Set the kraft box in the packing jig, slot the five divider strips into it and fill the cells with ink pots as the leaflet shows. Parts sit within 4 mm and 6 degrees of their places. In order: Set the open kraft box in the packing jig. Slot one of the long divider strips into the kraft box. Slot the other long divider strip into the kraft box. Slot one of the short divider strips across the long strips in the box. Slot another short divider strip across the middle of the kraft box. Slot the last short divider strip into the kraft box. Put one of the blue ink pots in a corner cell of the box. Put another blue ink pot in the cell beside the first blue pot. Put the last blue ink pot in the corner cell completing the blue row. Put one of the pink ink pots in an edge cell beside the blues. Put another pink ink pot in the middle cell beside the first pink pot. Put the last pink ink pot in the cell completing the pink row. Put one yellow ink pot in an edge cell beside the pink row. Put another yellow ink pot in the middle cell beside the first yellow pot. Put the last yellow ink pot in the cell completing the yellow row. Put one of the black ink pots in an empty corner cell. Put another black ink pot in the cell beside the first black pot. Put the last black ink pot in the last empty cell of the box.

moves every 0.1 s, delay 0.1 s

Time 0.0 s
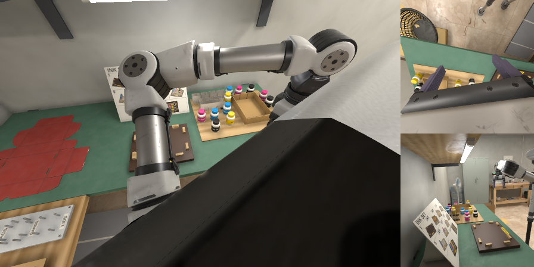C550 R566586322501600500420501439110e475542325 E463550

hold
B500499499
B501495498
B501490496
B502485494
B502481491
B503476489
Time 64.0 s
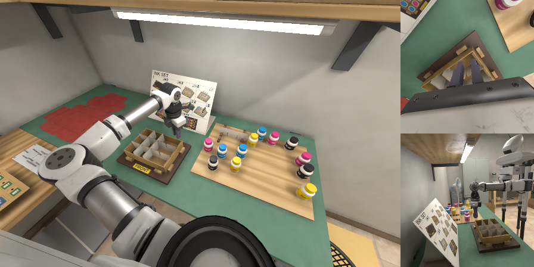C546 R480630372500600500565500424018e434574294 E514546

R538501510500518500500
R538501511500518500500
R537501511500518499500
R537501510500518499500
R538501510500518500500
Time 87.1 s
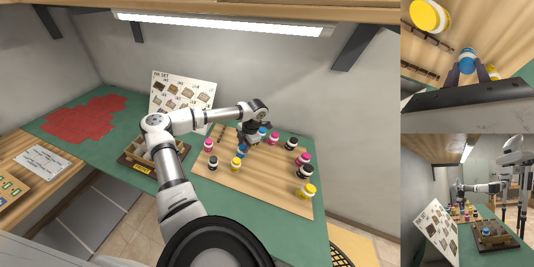C546 R558640359500600500537500407036e472578329 E514546

hold
R500500500500500500494
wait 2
R500487500
R500472500
R498458500
R495450500
R485450501
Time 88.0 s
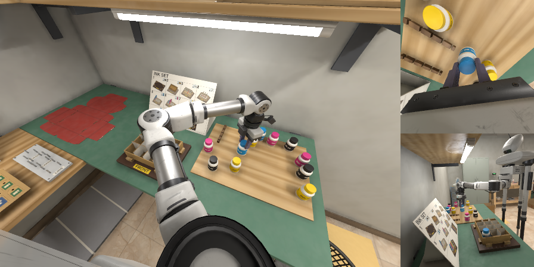C546 R558629359500600500537500407035e472573328 E514546

R473456502
R460469504
R452483505
R447493506
R446498506
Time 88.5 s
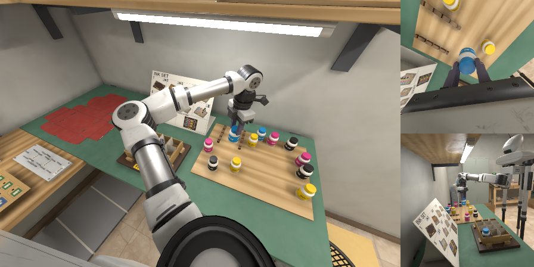C546 R544610360500600501537500407035e461564321 E514546

R446500505e467498471
R446500505e470491469
R445499505e473494470
R445499506499500500500e475501472
R445501506
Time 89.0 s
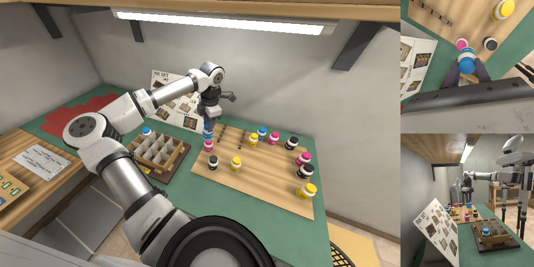C546 R512608363500600501537501407035e443562305 E514546

R446501506
R446500505
R446499505
R446499505
R446500506
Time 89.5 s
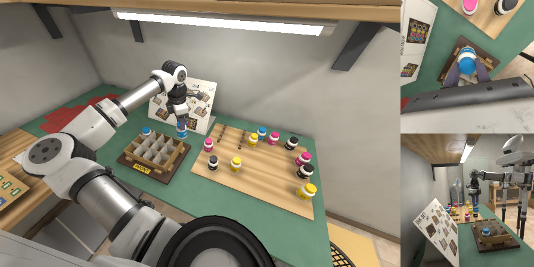C546 R482608366501600500537500407035e433564291 E514546

R446500506
R446500505
R446499505
R446500506
R447502506
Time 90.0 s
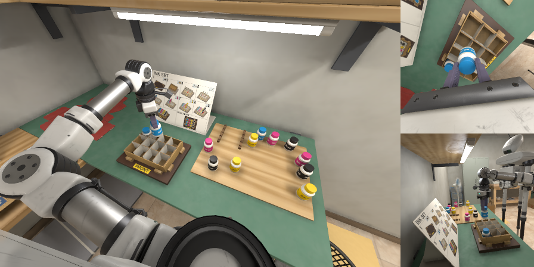C546 R452608369500600500537500407035e429565283 E514546

R450505505500500500500
R462510504
R477514503
R490510502
hold
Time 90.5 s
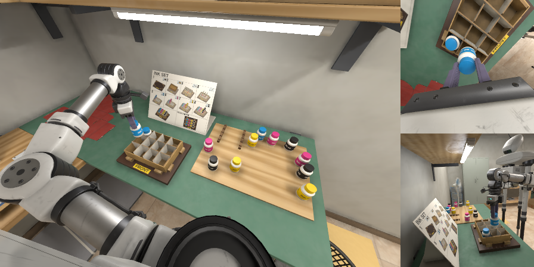C546 R430613372501600500537500407035e428568282 E514546

hold
hold
R501508500
R501516499
R501519499
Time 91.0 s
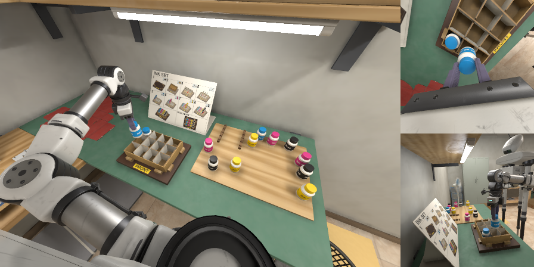C546 R429615372500600500537500407035e428569282 E514546

R500518500
R500517500
R500518500
R500521500
R500523500
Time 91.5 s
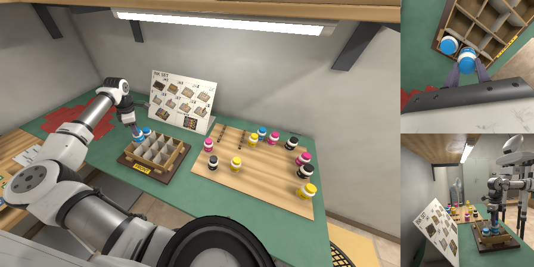C546 R429625372500600500537500407035e427574281 E514546

R500521500
R500518500
R500510500
hold
hold
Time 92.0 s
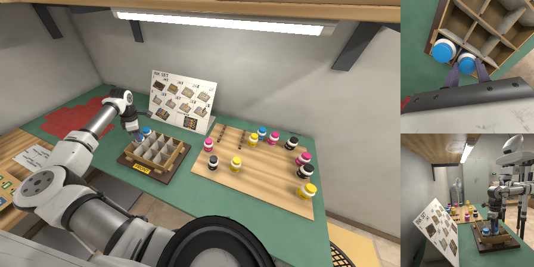C546 R429635372500600500537500407035e427578281 E514546

R500500500500500500519
hold
hold
hold
hold
hold
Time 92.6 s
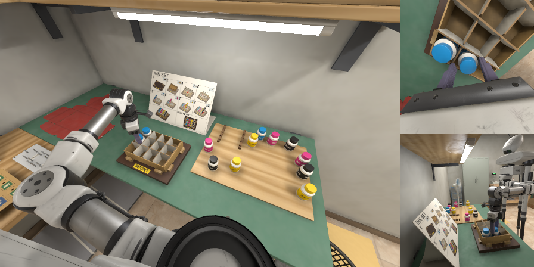C546 R429635372500600500537500407054e427578281 E514546

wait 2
R500488500
R503476500
R517471502
R534475504e504490508
R545485505e505496511
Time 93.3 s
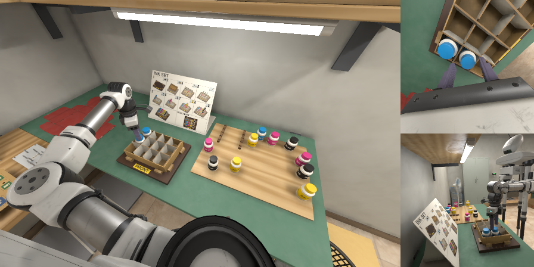C546 R432627372500600500537500407054e427574282 E514546

R550494505
R553499506
R553500506500500500500
R553500506
R553501506
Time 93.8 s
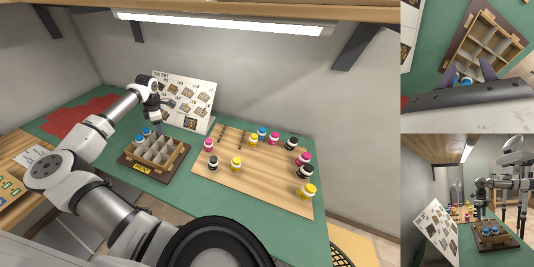C546 R459623375500600500537500407054e431573289 E514546

R553501506
R552501506
R552500505
R552500505
R553501506
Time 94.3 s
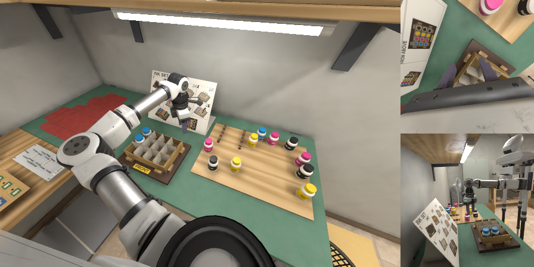C546 R488623378500600500537500407054e439572302 E514546

R553501506e526503528
R553500506
R552500506
R552501506
R553501506
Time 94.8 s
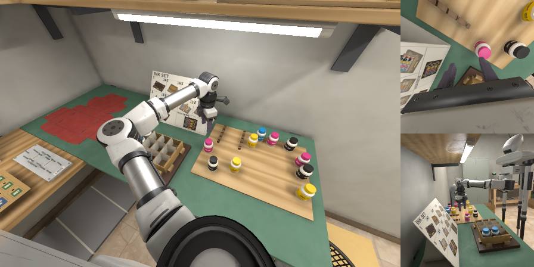C546 R517624381500600500537500407054e453573317 E514546

R553500506
R553500506501500500500
R553500506
R553500506
R552500506
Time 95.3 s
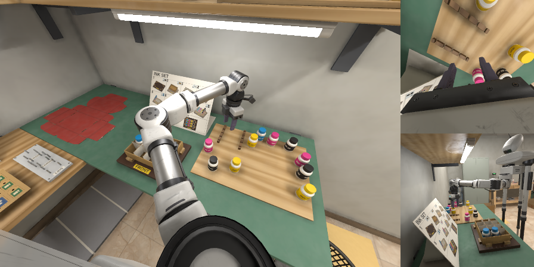C546 R545624384500600500537500407054e474572329 E514546

R552501505
R553501505
R553501506
R552502506
R548506505
